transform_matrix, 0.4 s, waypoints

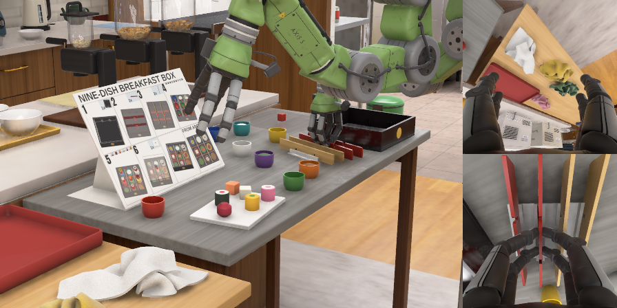R 479 -289 37, 0 0 -100, 33 94 0, 0, tips 18 -6 146, 18 9 146, -18 8 146, -18 -7 146. L 255 633 322, 27 26 -93, -69 72 0, 126, tips 18 74 147, 18 -74 147, -18 -74 147, -18 74 147. Base. Camera -494 1686 642, 53 -80 -28, -84 -55 0
right matrix: -0.945 0.328 0.003 0.479 0.328 0.945 0.001 -0.289 -0.002 0.002 -1.000 0.037; gripper: 0.000; thumb: 0.018 -0.006 0.146; index: 0.018 0.009 0.146; middle: -0.018 0.008 0.146; ring: -0.018 -0.007 0.146
left matrix: -0.666 -0.695 0.271 0.255 -0.644 0.719 0.260 0.633 -0.375 -0.002 -0.927 0.322; gripper: 0.126; thumb: 0.018 0.074 0.147; index: 0.018 -0.074 0.147; middle: -0.018 -0.074 0.147; ring: -0.018 0.074 0.147
base: 0.000 0.000 0.000

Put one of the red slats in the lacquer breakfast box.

right matrix: -0.939 0.345 0.005 0.478 0.345 0.939 0.000 -0.292 -0.005 0.002 -1.000 0.091; thumb: 0.018 0.018 0.131; index: 0.018 -0.027 0.123; middle: -0.018 -0.026 0.123; ring: -0.018 0.026 0.124
left matrix: -0.666 -0.695 0.271 0.254 -0.645 0.719 0.259 0.633 -0.375 -0.002 -0.927 0.322
